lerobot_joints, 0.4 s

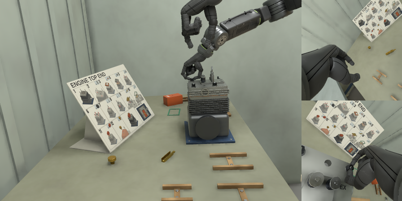R joints 70 40 -91 87 41 -53 63, 613 -182 949, 1 0 -100, 100 2 1, 5, tips 14 27 90, 16 52 92, 6 37 53, -8 34 48, -19 34 43. L joints 88 78 -84 133 61 -73 60, 453 269 1136, 0 0 -100, -100 0 0, 14, tips 12 -21 104, 13 -59 106, 5 -37 62, -8 -33 55, -18 -33 50. Torso joints 836. Base. Camera 287 857 1184, 43 -86 -27, -90 -43 -8
{"right_j1.pos": 69.7, "right_j2.pos": 40.5, "right_j3.pos": -91.1, "right_j4.pos": 86.9, "right_j5.pos": 40.7, "right_j6.pos": -52.9, "right_j7.pos": 63.2, "right_grip.pos": 6, "right_thumb_x.pos": 14.4, "right_thumb_y.pos": 27.2, "right_thumb_z.pos": 90.3, "right_index_x.pos": 15.9, "right_index_y.pos": 51.8, "right_index_z.pos": 92.3, "right_middle_x.pos": 5.6, "right_middle_y.pos": 37.3, "right_middle_z.pos": 53.0, "right_ring_x.pos": -8.2, "right_ring_y.pos": 34.4, "right_ring_z.pos": 47.6, "right_little_x.pos": -18.7, "right_little_y.pos": 34.0, "right_little_z.pos": 43.2, "left_j1.pos": 88.0, "left_j2.pos": 77.7, "left_j3.pos": -84.1, "left_j4.pos": 133.1, "left_j5.pos": 60.7, "left_j6.pos": -72.8, "left_j7.pos": 59.5, "left_grip.pos": 18, "left_thumb_x.pos": 12.3, "left_thumb_y.pos": -21.0, "left_thumb_z.pos": 104.1, "left_index_x.pos": 13.1, "left_index_y.pos": -58.7, "left_index_z.pos": 105.6, "left_middle_x.pos": 5.2, "left_middle_y.pos": -36.8, "left_middle_z.pos": 62.4, "left_ring_x.pos": -8.1, "left_ring_y.pos": -33.5, "left_ring_z.pos": 55.5, "left_little_x.pos": -18.2, "left_little_y.pos": -33.1, "left_little_z.pos": 49.6, "t1.pos": 836.2, "forward.pos": 0.0, "left.pos": 0.0, "turn_left.pos": 0.0}

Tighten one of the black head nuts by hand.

{"right_j1.pos": 70.1, "right_j2.pos": 40.8, "right_j3.pos": -91.0, "right_j4.pos": 87.5, "right_j5.pos": 41.2, "right_j6.pos": -53.3, "right_j7.pos": 62.8, "right_grip.pos": 13, "right_thumb_x.pos": 14.6, "right_thumb_y.pos": 22.5, "right_thumb_z.pos": 90.3, "right_index_x.pos": 15.4, "right_index_y.pos": 56.4, "right_index_z.pos": 91.8, "right_middle_x.pos": 5.6, "right_middle_y.pos": 36.1, "right_middle_z.pos": 59.9, "right_ring_x.pos": -8.2, "right_ring_y.pos": 33.4, "right_ring_z.pos": 52.8, "right_little_x.pos": -17.8, "right_little_y.pos": 33.0, "right_little_z.pos": 47.1, "left_j1.pos": 88.0, "left_j2.pos": 77.7, "left_j3.pos": -84.1, "left_j4.pos": 133.1, "left_j5.pos": 60.7, "left_j6.pos": -72.8, "left_j7.pos": 59.6, "left_grip.pos": 18, "left_thumb_x.pos": 12.2, "left_thumb_y.pos": -21.1, "left_thumb_z.pos": 104.1, "left_index_x.pos": 12.4, "left_index_y.pos": -58.5, "left_index_z.pos": 105.4, "left_middle_x.pos": 5.1, "left_middle_y.pos": -36.8, "left_middle_z.pos": 62.6, "left_ring_x.pos": -8.2, "left_ring_y.pos": -33.4, "left_ring_z.pos": 55.5, "left_little_x.pos": -18.1, "left_little_y.pos": -33.1, "left_little_z.pos": 49.0, "t1.pos": 836.2, "forward.pos": 0.1, "left.pos": 0.2, "turn_left.pos": 0.0}
